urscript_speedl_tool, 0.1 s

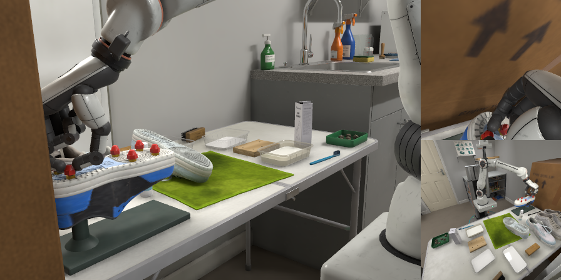R -240 212 653, 0 100 -1, -100 0 -1, 2, tips 24 49 155, 26 81 157, 9 64 89, -14 61 80, -32 60 72. Base. Camera 1072, -1 24 97, 100 3 0

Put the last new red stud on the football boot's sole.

speedl(in_tool([0.000, 0.000, 0.000, -0.01, 0.01, 0.82]), a=5)
rq_move(255)
set_thumb([0.000, 0.000, 0.000])
set_index([0.000, 0.000, 0.000])
set_middle([0.000, 0.000, 0.000])
set_ring([0.000, 0.000, 0.000])
set_little([0.000, 0.000, 0.000])
set_base([0.000, 0.000, 0.00])
